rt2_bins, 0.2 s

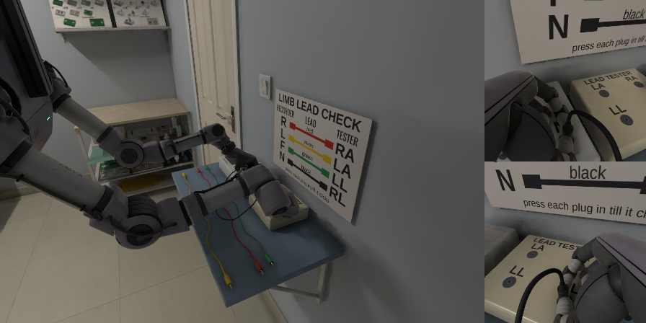R 653 -144 907, -7 60 -79, 100 7 -4, 2, tips 15 33 107, 22 55 109, 5 46 62, -12 44 56, -28 41 51. L 654 39 918, -11 -59 -80, -99 9 6, 2, tips 15 -33 108, 22 -55 109, 5 -45 63, -12 -43 56, -28 -40 51. Base. Camera 289 -731 1435, 35 82 -46, 91 -41 -3

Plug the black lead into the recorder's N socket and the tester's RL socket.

0 131 128 135 128 128 128 255 128 128 128 128 128 128 128 128 128 128 128 128 128 128 128 132 127 136 128 128 128 255 128 128 128 128 128 128 128 128 128 128 128 128 128 128 128 128 128 128
